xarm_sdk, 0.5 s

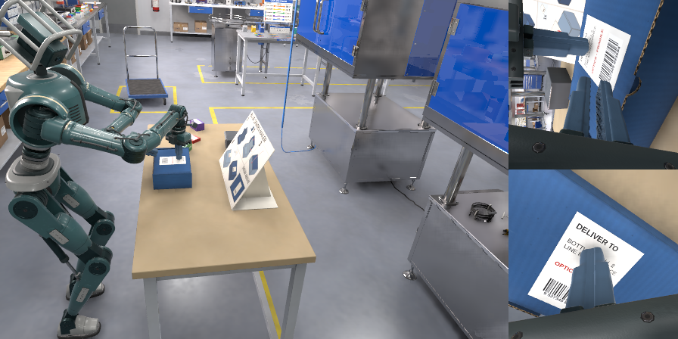R 520 -31 911, 1 0 -100, 67 -74 1, 0. L 416 -14 927, 93 -6 -37, -37 4 -93, 8. Base. Camera 409 -1531 1686, 26 84 -48, 96 -26 7
right.set_servo_cartesian([520.1, -31.4, 910.7, 179.6, -0.1, 42.3])
right.set_gripper_position(0)
left.set_servo_cartesian([416.2, -13.5, 927.1, -111.9, 0.7, -93.9])
left.set_gripper_position(62)
base.move(0.0, 0.0, 0.0)

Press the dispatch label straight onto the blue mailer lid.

right.set_servo_cartesian([487.8, -30.4, 908.0, 179.6, -0.1, 42.2])
left.set_servo_cartesian([416.8, 105.7, 965.6, -130.8, 0.7, -93.6])
left.set_gripper_position(466)
base.move(-0.1, -0.1, 0.0)
